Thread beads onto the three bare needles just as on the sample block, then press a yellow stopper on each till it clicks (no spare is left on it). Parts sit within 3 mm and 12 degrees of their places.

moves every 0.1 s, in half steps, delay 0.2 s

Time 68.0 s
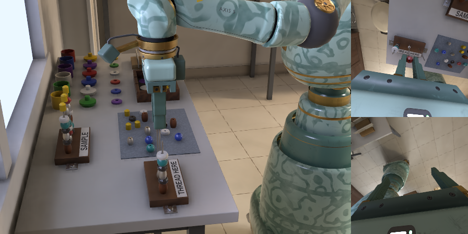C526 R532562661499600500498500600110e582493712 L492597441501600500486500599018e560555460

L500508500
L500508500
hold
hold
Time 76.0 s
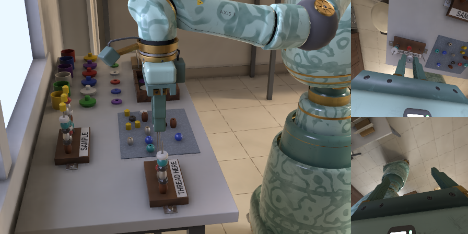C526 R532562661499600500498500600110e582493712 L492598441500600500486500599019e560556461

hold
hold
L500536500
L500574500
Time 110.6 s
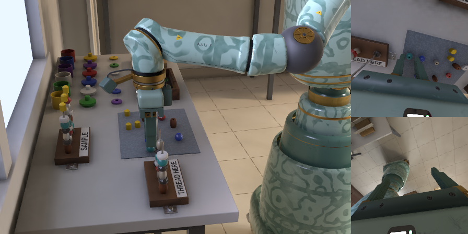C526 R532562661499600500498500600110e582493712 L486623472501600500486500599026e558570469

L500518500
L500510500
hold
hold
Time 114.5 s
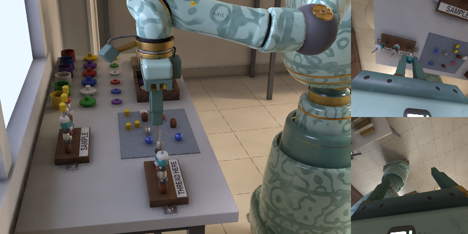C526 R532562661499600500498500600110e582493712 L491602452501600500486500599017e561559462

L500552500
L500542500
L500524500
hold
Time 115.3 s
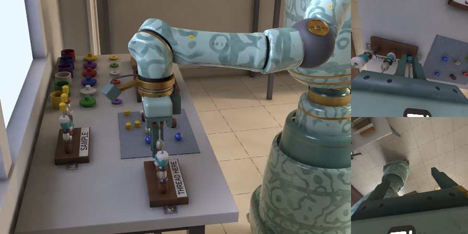C526 R532562661499600499498500600110e582493712 L491618452501600500486500599017e561566464

hold
hold
L502482501
L502454501
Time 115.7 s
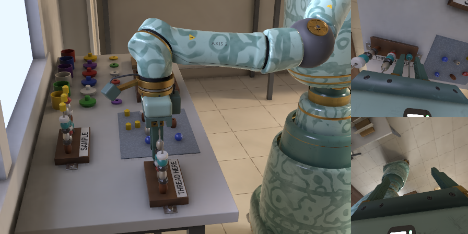C526 R532562661499600500498500600110e582493712 L490618452501600500486500599025e561566464

L503426499
L502406501
L505402512
L506406529
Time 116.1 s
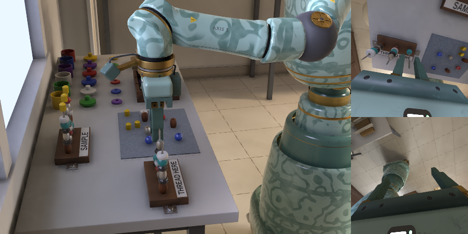C526 R532562661499600500498500600110e582493712 L491606452501600500486500599025e561562463

L511426553
L515454578
L518486593e504498498
L517516598
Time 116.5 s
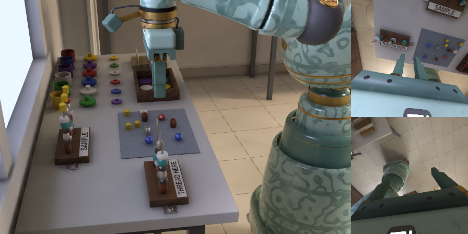C526 R532562661499600500498500600110e582493712 L492587460500600499486501599025e561553459

L516538597
L515550590
L513562581
L513572574e496550523
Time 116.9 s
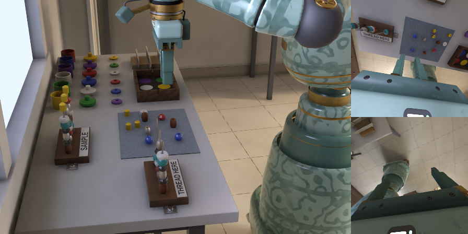C526 R532562661499600500498500600110e582493712 L495592481500600499486501599025e562554459

L510580563
L507586552
L505582535
L503568518
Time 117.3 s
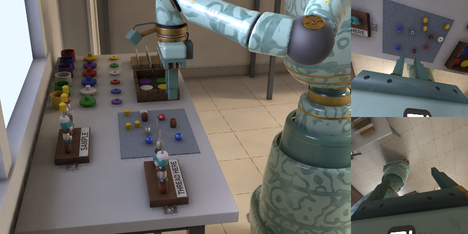C526 R532562661499600500498500600110e582493712 L497608496501600499486501599025e561564464

L502544508
L502518504
hold
hold
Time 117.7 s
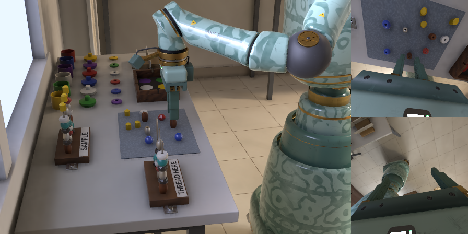C526 R532562661499600500498500600110e582493712 L498621500501600499486501599025e562572468

L500512500
L500524500
L500526500e506520510
L500520500
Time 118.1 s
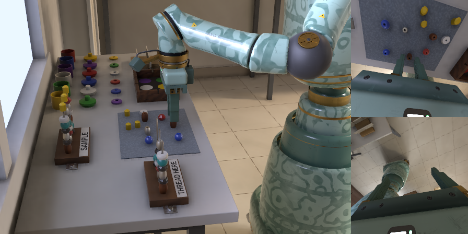C526 R532562661499600500498500600110e582493712 L498624500501600499486501599025e562573468

L500510500
L501502498
hold
hold
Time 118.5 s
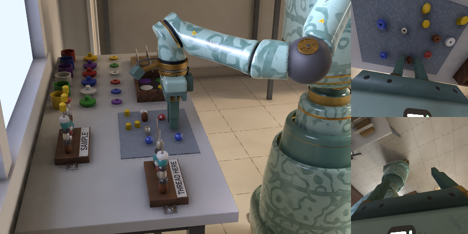C526 R532562661499600500498500600110e582493712 L498627500501600499486501599025e563576470

L500498500500500500475
hold
hold
hold
L500494500
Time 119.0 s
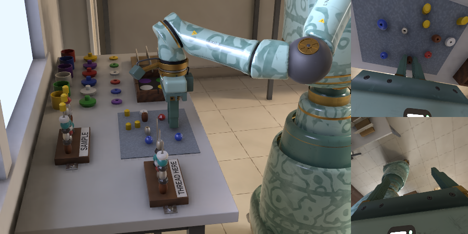C526 R532562661499600500498500600110e582493712 L498627500501600499486501599014e563576470

L501470498
L501444494
L499426478
L494420458
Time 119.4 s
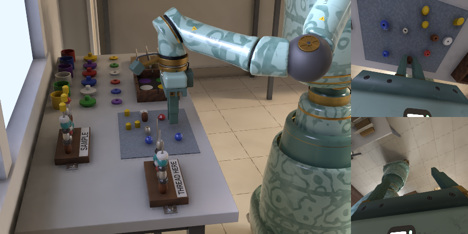C526 R531562661499600500498500600110e582493712 L498623499500600499486501599014e563575469

L492424442
L491432432
L489440427
L488446421e503472488
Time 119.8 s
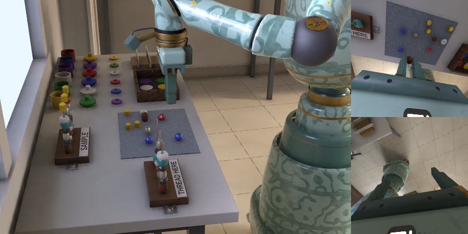C526 R532562661499600500498500600110e582493712 L496606489500600500486500599014e562564463

L488454417e501480491
L487464411
L486478409
L485492410
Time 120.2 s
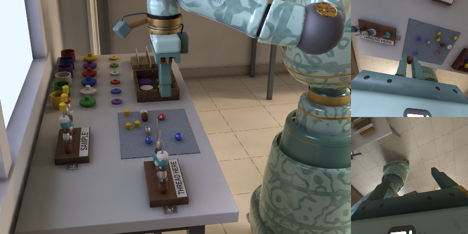C526 R532562661499600499498500600110e582493712 L494595471501600500486500599014e563558460

L487506426
L492516447
L495512472
hold
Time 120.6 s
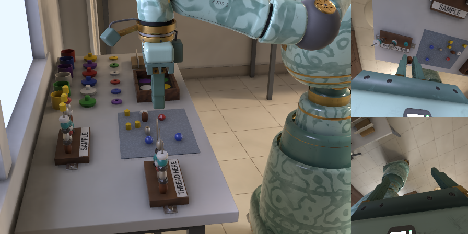C526 R532562661499600499498500600110e582493712 L491594454501600501486499599014e561555460

hold
hold
L500500500
hold
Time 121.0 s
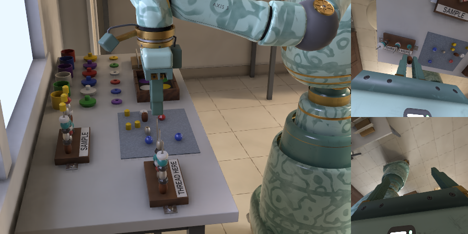C526 R532562661499600500498500600110e582493712 L491595452501600500486500599014e560556461

L500502500
L500504500
L502506501
L502506501
L500508500
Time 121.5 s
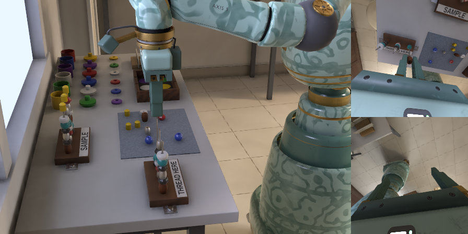C526 R532562661499600500498500600110e582493712 L491596451501600500486500599014e560556461

L500508500
L500506500
hold
hold
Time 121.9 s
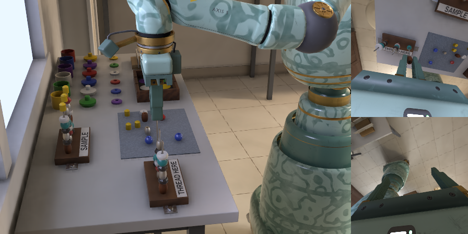C526 R532562661499600500498500600110e582493712 L491598452501600500486500599014e560557461

hold
L502524501
L500550500
L500562500e504534514
L500560500
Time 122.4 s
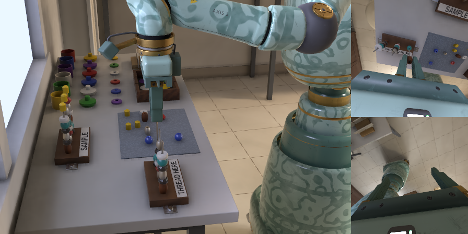C526 R532562661499600499498500600110e582493712 L491600452501600500486500599014e561558461

L500552500499500502500
L500542500
L500522500
hold
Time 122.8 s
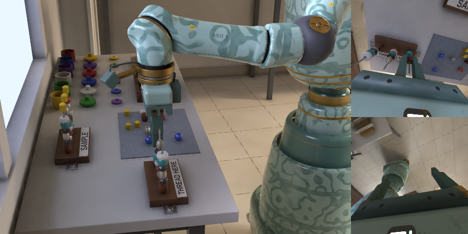C526 R532562661499600500498500600110e582493712 L491613452501600500486500599014e561565464

hold
L500498500500500500515
hold
hold
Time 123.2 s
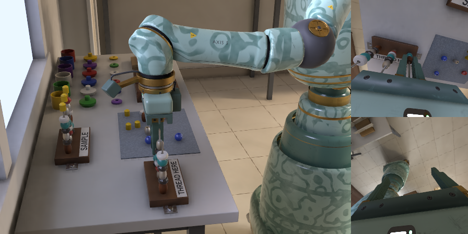C526 R532562661499600499498500600110e582493712 L491616452500600500486500599014e561566465

hold
L502494501
L502468501
L502438501
L502414501
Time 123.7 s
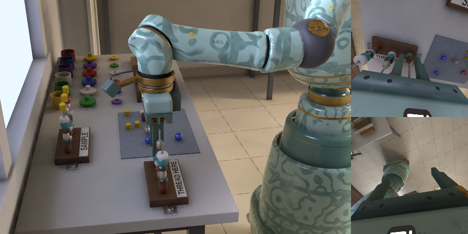C526 R532562661499600500498500600110e582493712 L491616452500600500486500599029e561566464

L501402505
L499402522
L495412545
L491438571
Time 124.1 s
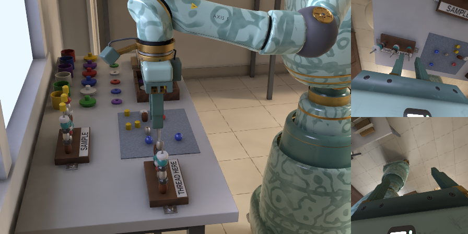C526 R532562661499600500498500600110e582493712 L490598452500600500486500599029e561558461

L489468591501500498500
L487496599
L484518599e472516525
L485534598e470530531
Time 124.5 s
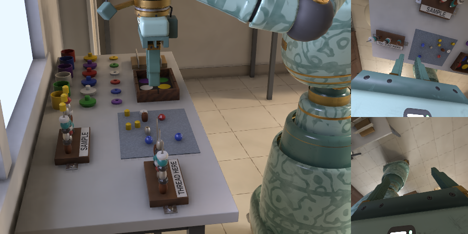C526 R532562661499600500498500600110e582493712 L488585467500600499486501599029e557551461

L485544593
L486552589
L488558585
L488566581
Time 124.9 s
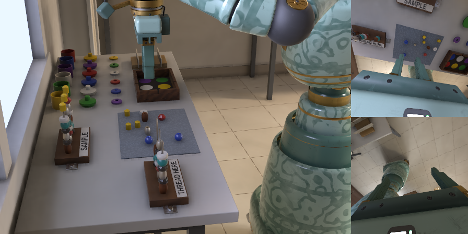C526 R532562661499600500498500600110e582493712 L484591488501600499486501599029e550556468

L489570575e483552550
L489574567
L489576563
L493566549
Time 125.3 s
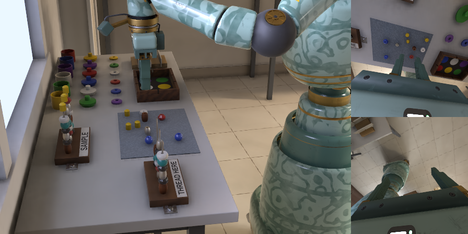C526 R532562661499600500498500600110e582493712 L481606506501600499486501599029e546566478

L494550534
L497528517
hold
hold
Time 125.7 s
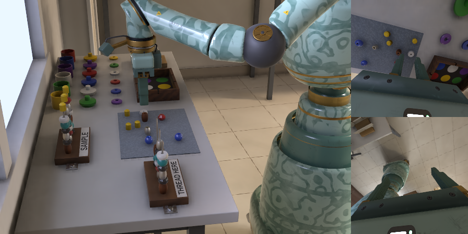C526 R531562662499600500498500600110e582493712 L480621517501600499486501599029e544574487

hold
L501514498
L501528498
L500530500
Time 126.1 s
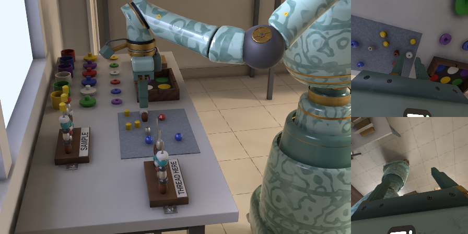C526 R532562661499600500498500600110e582493712 L479622517501600499486501599029e544575487

L500524500
hold
L502502501
hold
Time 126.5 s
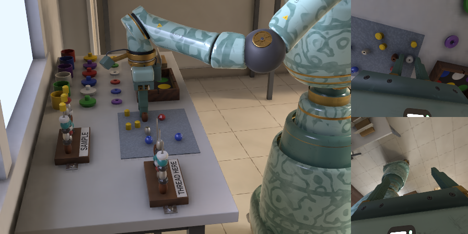C526 R532562661499600499498500600110e582493712 L479628517501600499486501599029e545577489

hold
L501500498500500500471
hold
hold
hold
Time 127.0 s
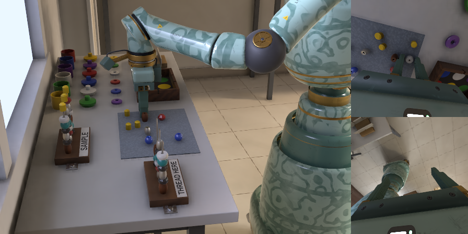C526 R532562661499600500498500600110e582493712 L479628517501600499486501599020e545577489

L501482498
L502452497
L504428481
L509418457
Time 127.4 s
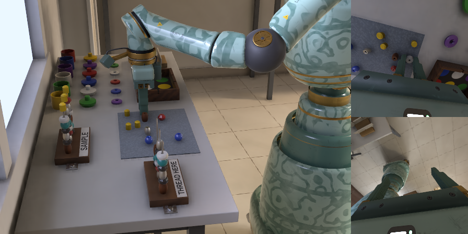C526 R531562661499600500498500600110e582493712 L480625517501600499486501599019e545577488

L514420436
L513426425e516460452
L513434417e520464454
L514442411e524462454
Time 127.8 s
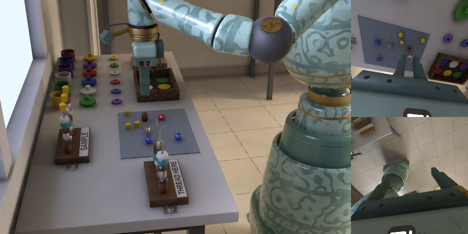C526 R532562661499600499498500600110e582493712 L481608506500600499486501599019e546568479

L516450408e528464456
L516454405e527468460
L518464402e529474466
L517474399e529480470
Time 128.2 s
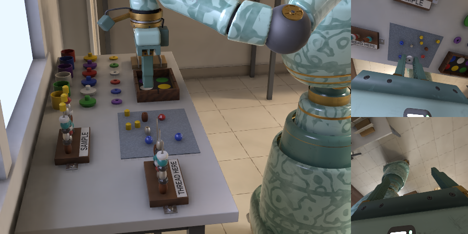C526 R532562661499600499498501600110e582493712 L485596487500600500486500599019e551560469

L515488398e526490478
L515504398
L514516409
L511526433
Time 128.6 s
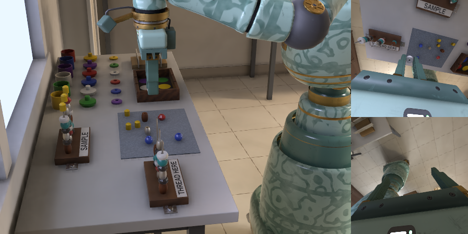C526 R532562661499600499498501600110e582493712 L488592464501600500486500599019e557556463

L508524458
L503512483
hold
hold
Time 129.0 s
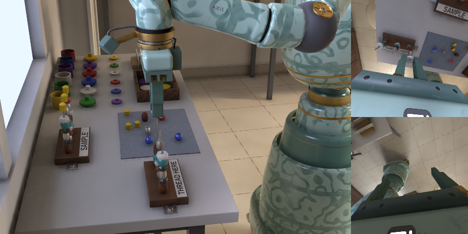C526 R532562661499600499498501600110e582493712 L491596451501600500486500599019e560557461

hold
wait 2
L500502500
L500506500
L502508501
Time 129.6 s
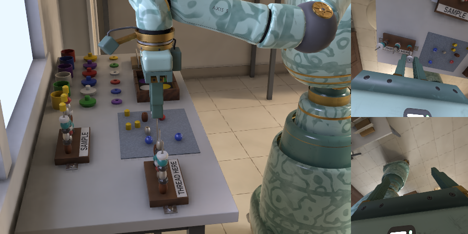C526 R532562661499600500498500600110e582493712 L491596452501600500486500599019e560557461

L502508501
L500508500
L500506500
hold
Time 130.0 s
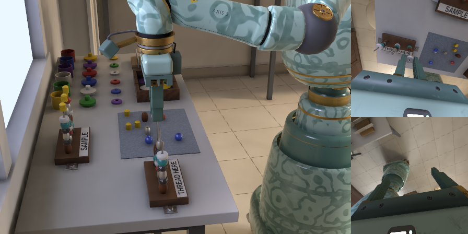C526 R532562661499600500498500600110e582493712 L491598452501600500486500599019e560558462

hold
hold
L500530500
L500558500
L500560500
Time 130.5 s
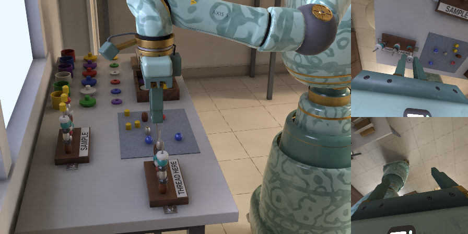C526 R532562661499600500498500600110e582493712 L491599452501600500486500599019e560558462

L500546500499500502500
L500524500
hold
hold
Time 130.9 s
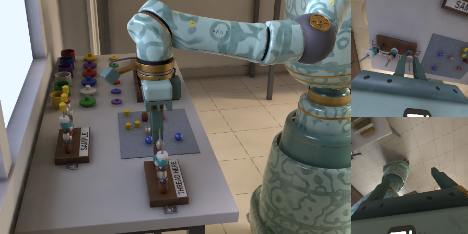C526 R532562661499600500498500600110e582493712 L491611451501600500486500599019e561564464

L502500501500500500510
L502500501500500500507
hold
hold
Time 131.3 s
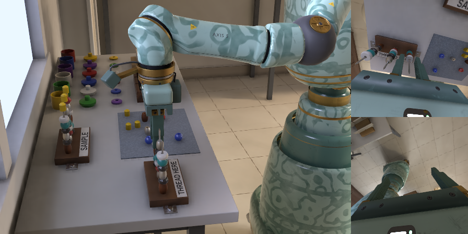C526 R532562661499600500498500600110e582493712 L491612452501600500486500599028e561564464

L501492498
L501466498
L501436503e495480493
L500410507
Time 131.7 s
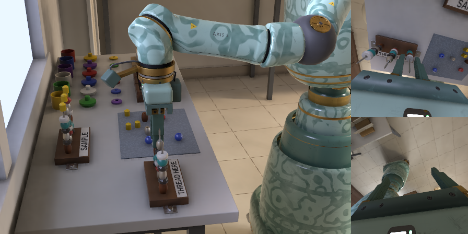C526 R532562661499600500498500600110e582493712 L491611451501600500486500599026e561564463

L500404516
L494438547
L488484576
L485528586
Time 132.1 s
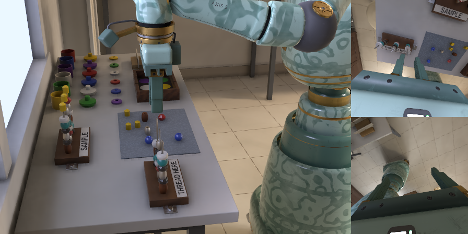C526 R532562661499600500498500600110e582493712 L490592454500600499486501599026e560557461

L485558582
L488574576e488550532
L489578572e490554538
L490580570e490552538
